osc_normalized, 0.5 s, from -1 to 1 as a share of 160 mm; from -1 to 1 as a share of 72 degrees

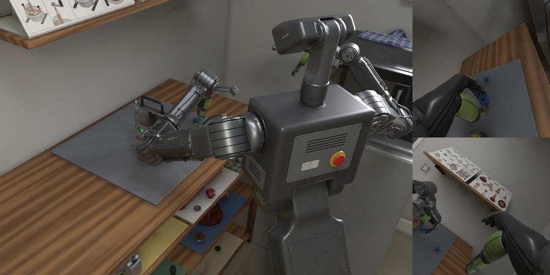R 460 -204 343, 50 50 -71, 50 50 71, 96, tips 15 -13 123, 21 105 124, 4 106 125, -13 107 121, -27 101 104. L 516 94 135, 7 14 -99, -91 41 0, 19, tips 15 -30 124, 24 -65 126, 6 -63 124, -10 -43 56, -22 -42 51. Base. Camera -716 611 933, 76 -33 -56, -37 -93 5

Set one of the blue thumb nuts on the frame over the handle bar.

[0.000, 0.002, 0.000, 0.000, 0.000, 0.000, -1.00, 0.000, 0.000, 0.000, 0.000, 0.000, 0.000, 0.000, 0.000, 0.000, 0.000, 0.000, 0.000, 0.000, 0.000, 0.000, -0.217, 0.487, 0.417, 0.001, 0.004, 0.000, 0.91, 0.001, -0.007, 0.000, 0.000, 0.006, 0.000, 0.000, 0.006, 0.000, 0.000, 0.000, 0.000, 0.000, 0.000, 0.000, 0.000, 0.000, 0.000]
